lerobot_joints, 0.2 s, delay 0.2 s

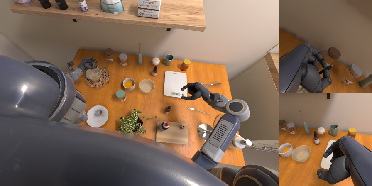R joints -5 -1 19 107 50 -83 -10, 408 -103 222, -15 64 -75, 97 24 1, 19, tips 15 23 124, 15 71 126, 6 43 74, -10 40 66, -21 39 59. L joints 81 27 -33 44 98 -60 -30, 465 504 124, 64 -67 -38, -72 -70 1, 0, tips 18 -36 106, 19 -54 107, 6 -45 65, -10 -42 58, -22 -41 53. Torso joints 694. Base. Head 22 66. Camera 87 24 782, 38 15 -91, 38 -93 0
{"right_j1.pos": -4.7, "right_j2.pos": -1.1, "right_j3.pos": 19.0, "right_j4.pos": 107.0, "right_j5.pos": 49.5, "right_j6.pos": -83.1, "right_j7.pos": -9.6, "right_grip.pos": 20, "right_thumb_x.pos": 15.0, "right_thumb_y.pos": 22.8, "right_thumb_z.pos": 124.1, "right_index_x.pos": 15.0, "right_index_y.pos": 71.0, "right_index_z.pos": 125.7, "right_middle_x.pos": 6.3, "right_middle_y.pos": 43.1, "right_middle_z.pos": 73.6, "right_ring_x.pos": -10.1, "right_ring_y.pos": 40.3, "right_ring_z.pos": 65.9, "right_little_x.pos": -21.5, "right_little_y.pos": 39.0, "right_little_z.pos": 59.3, "left_j1.pos": 81.4, "left_j2.pos": 26.7, "left_j3.pos": -33.5, "left_j4.pos": 43.6, "left_j5.pos": 97.7, "left_j6.pos": -59.7, "left_j7.pos": -30.3, "left_grip.pos": 0, "left_thumb_x.pos": 17.9, "left_thumb_y.pos": -36.3, "left_thumb_z.pos": 106.1, "left_index_x.pos": 19.3, "left_index_y.pos": -53.7, "left_index_z.pos": 107.4, "left_middle_x.pos": 6.5, "left_middle_y.pos": -44.7, "left_middle_z.pos": 64.9, "left_ring_x.pos": -10.2, "left_ring_y.pos": -41.9, "left_ring_z.pos": 58.5, "left_little_x.pos": -21.7, "left_little_y.pos": -41.0, "left_little_z.pos": 53.0, "t1.pos": 694.4, "forward.pos": 0.0, "left.pos": 0.0, "turn_left.pos": 0.0, "pan.pos": 22.2, "tilt.pos": 65.9}

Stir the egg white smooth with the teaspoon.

{"right_j1.pos": -4.7, "right_j2.pos": -1.1, "right_j3.pos": 19.0, "right_j4.pos": 107.0, "right_j5.pos": 49.5, "right_j6.pos": -83.1, "right_j7.pos": -9.6, "right_grip.pos": 20, "right_thumb_x.pos": 15.3, "right_thumb_y.pos": 22.2, "right_thumb_z.pos": 124.3, "right_index_x.pos": 15.3, "right_index_y.pos": 71.2, "right_index_z.pos": 125.4, "right_middle_x.pos": 6.3, "right_middle_y.pos": 43.4, "right_middle_z.pos": 73.1, "right_ring_x.pos": -10.2, "right_ring_y.pos": 40.9, "right_ring_z.pos": 65.1, "right_little_x.pos": -20.7, "right_little_y.pos": 39.0, "right_little_z.pos": 58.9, "left_j1.pos": 82.0, "left_j2.pos": 26.9, "left_j3.pos": -33.3, "left_j4.pos": 43.2, "left_j5.pos": 97.6, "left_j6.pos": -60.4, "left_j7.pos": -30.5, "left_grip.pos": 0, "left_thumb_x.pos": 18.1, "left_thumb_y.pos": -39.4, "left_thumb_z.pos": 104.1, "left_index_x.pos": 19.6, "left_index_y.pos": -51.6, "left_index_z.pos": 106.4, "left_middle_x.pos": 6.5, "left_middle_y.pos": -44.2, "left_middle_z.pos": 64.2, "left_ring_x.pos": -10.2, "left_ring_y.pos": -41.9, "left_ring_z.pos": 58.4, "left_little_x.pos": -21.3, "left_little_y.pos": -41.0, "left_little_z.pos": 53.1, "t1.pos": 694.4, "forward.pos": 0.1, "left.pos": 0.0, "turn_left.pos": 0.0, "pan.pos": 22.1, "tilt.pos": 65.8}
